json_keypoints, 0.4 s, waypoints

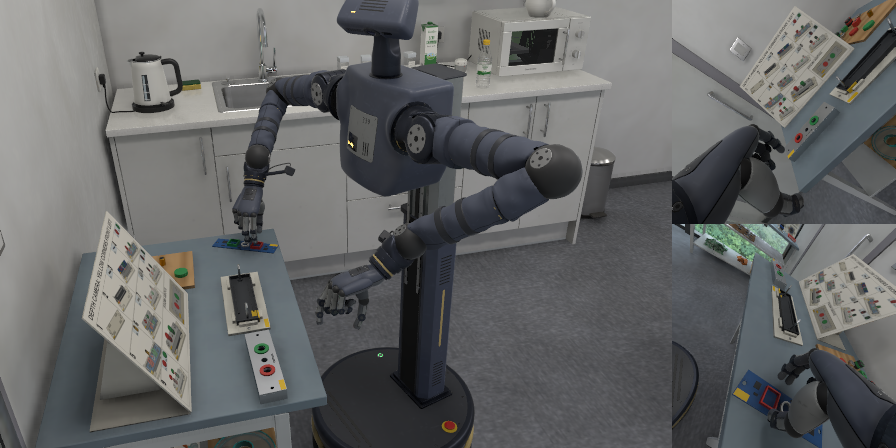R 332 -234 45, 0 0 -100, 69 73 0, 43, tips 15 18 124, 24 76 125, 6 76 125, -10 40 66, -21 39 60. L 379 329 122, 31 10 -94, -90 36 -26, 43, tips 15 -7 124, 15 -86 126, 6 -43 75, -10 -40 66, -21 -39 60. Base. Camera 873 1213 897, -43 -77 -48, -87 50 -2
{"right": {"points": [332.1, -234.1, 165.2, 310.7, -257.0, 45.1, 353.9, -211.2, 45.2], "thumb": [15.0, 17.8, 124.4], "index": [23.5, 75.6, 125.4], "middle": [6.3, 75.9, 125.2], "ring": [-10.0, 39.8, 66.2], "little": [-20.9, 39.2, 59.5]}, "left": {"points": [341.3, 316.9, 235.5, 350.7, 340.4, 114.1, 406.9, 318.1, 130.2], "thumb": [14.7, -7.3, 124.5], "index": [15.2, -86.4, 125.5], "middle": [6.0, -43.3, 74.6], "ring": [-9.5, -40.2, 65.7], "little": [-21.3, -39.2, 59.6]}, "base": [0.0, 0.0, 0.000]}

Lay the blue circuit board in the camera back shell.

{"right": {"points": [332.3, -234.0, 136.6, 311.0, -256.9, 16.5, 354.0, -211.2, 16.6], "thumb": [15.2, 17.7, 124.4], "index": [23.5, 76.1, 125.4], "middle": [6.3, 76.1, 125.2], "ring": [-10.1, 39.7, 66.1], "little": [-20.9, 39.1, 59.6]}, "left": {"points": [341.2, 317.0, 235.5, 350.5, 340.5, 114.1, 406.8, 318.2, 130.3], "thumb": [14.7, -7.4, 124.5], "index": [15.2, -86.2, 125.5], "ring": [-9.5, -40.2, 65.8], "little": [-21.2, -39.2, 59.7]}, "base": [0.1, 0.0, -0.001]}
